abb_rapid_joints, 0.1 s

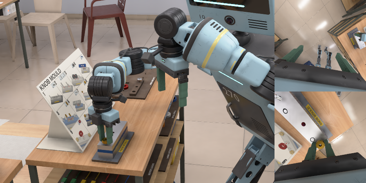R joints 115 21 -82 72 85 -96 -152, 605 -122 82, 0 0 -100, -39 92 0, 26. L joints 149 32 -85 79 -66 114 -127, 508 200 365, 0 0 -100, 0 -100 0, 110. Torso joints 387. Base. Camera 1074 1230 920, -37 -83 -42, -90 43 -5
T_ROB_R: MoveAbsJ [114.8,20.7,-81.6,72.1,84.7,-95.6,-152.2], vmax, fine, tool0;
T_ROB_R: g_MoveTo 26.3;
T_ROB_L: MoveAbsJ [149.5,32.2,-85.4,79.2,-66.4,114.4,-126.6], vmax, fine, tool0;
T_ROB_L: g_MoveTo 110.0;
Set_torso [387.3];
Set_base [0.0,0.0,0.0];

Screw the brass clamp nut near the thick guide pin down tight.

T_ROB_R: MoveAbsJ [114.4,20.7,-80.9,72.2,84.2,-96.0,-140.8], vmax, fine, tool0;
T_ROB_R: g_MoveTo 0.0;
Set_base [-0.1,-0.1,0.0];
